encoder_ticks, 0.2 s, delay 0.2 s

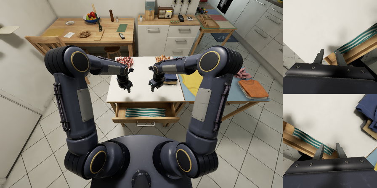R joints -10 46 3 91 -28 47 -6, 519 -105 935, 5 4 -100, 61 -79 0, 40. L joints -15 47 -6 92 -20 43 -17, 517 111 924, 5 -5 -100, -66 -75 0, 39. Torso joints 571. Base. Head 0 56. Camera 45 0 1572, 56 0 -83, 0 -100 0
1931,2573,2078,3085,1732,2584,1980,40,1880,2581,1981,3095,1825,2542,1859,39,571,0,0,2048,2047,2686

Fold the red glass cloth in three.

1943,2663,2134,2920,1730,2657,1835,40,1952,2650,2064,2927,1808,2638,1629,40,570,0,0,2048,2047,2686
